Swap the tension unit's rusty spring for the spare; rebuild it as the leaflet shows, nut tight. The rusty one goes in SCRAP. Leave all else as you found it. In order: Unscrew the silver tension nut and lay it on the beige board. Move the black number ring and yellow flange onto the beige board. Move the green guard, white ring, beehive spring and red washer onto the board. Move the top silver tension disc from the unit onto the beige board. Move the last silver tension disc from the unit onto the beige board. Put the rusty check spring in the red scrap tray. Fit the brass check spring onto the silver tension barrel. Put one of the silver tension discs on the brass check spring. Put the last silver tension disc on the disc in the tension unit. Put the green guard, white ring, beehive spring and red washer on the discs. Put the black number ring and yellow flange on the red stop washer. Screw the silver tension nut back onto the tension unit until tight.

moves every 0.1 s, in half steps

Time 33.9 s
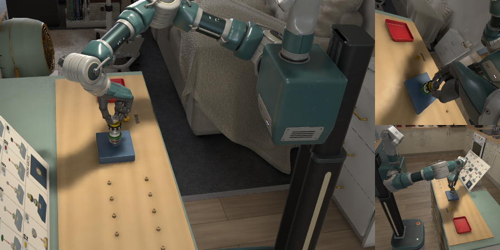C535 R461692525501600500559500581016t515531624i524562626m506562625r491541558l479539553e490626569

R502498498500378502500r499501499l500501499
R502498498500378502500e519458521
R502500498500380500500e527446531
R504498498500380500500i498492497r500501499l500501499
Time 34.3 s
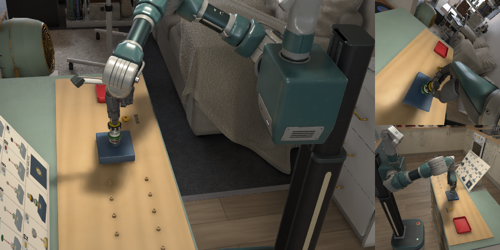C535 R461692525500600500474500596016t514531624i525562626m506562625r490542557l479540552e494617573

R504498500500380500500
R502498500500380500500
R504498498500380500500
R504498498498380500500
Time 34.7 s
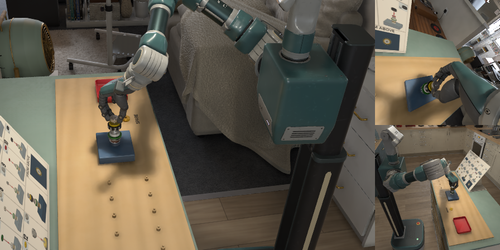C535 R461692526501600501409500540016t514530624i524562625m506561625r490542556l478541551e498615592

R504498498498382500500
R504498500498390500500
R502498500498398500500e535534583
R502498498498410500500
